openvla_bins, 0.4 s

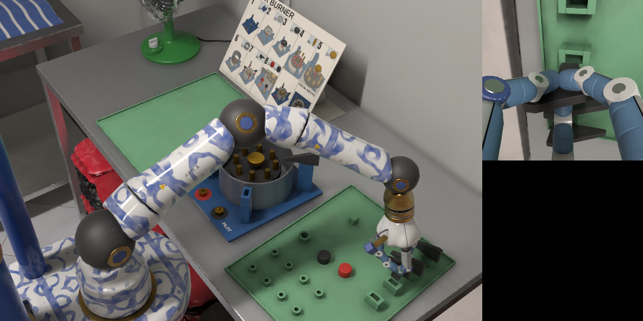R 346 234 1328, 13 82 56, -16 -54 83, 6, tips 0 -11 144, 7 0 144, -13 8 146. Base. Camera 1175, 0 -73 -69

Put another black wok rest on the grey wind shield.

127 125 125 128 128 128 0 128 128 128 127 129 128 128 128 128 128 128 128
